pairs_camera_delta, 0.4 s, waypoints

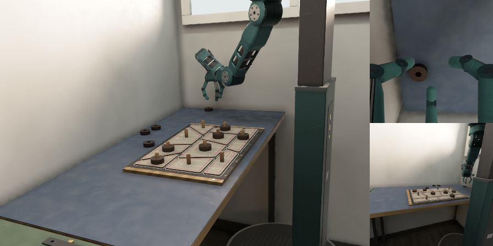R 163 -142 1880, 7 96 26, -78 22 -59, 63, tips 0 -40 153, 35 20 152, -35 20 153. Base. Camera 1287, -6 -96 -27

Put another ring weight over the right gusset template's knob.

position x=-28 y=+26 z=+57 rotation rx=+1.0 ry=+9.0 rz=+2.5 grip=+1 index index_x=+0 index_y=+0 index_z=+0 middle middle_x=-1 middle_y=+0 middle_z=+0 | base forward=+0 left=+0 turn_left=+0.0
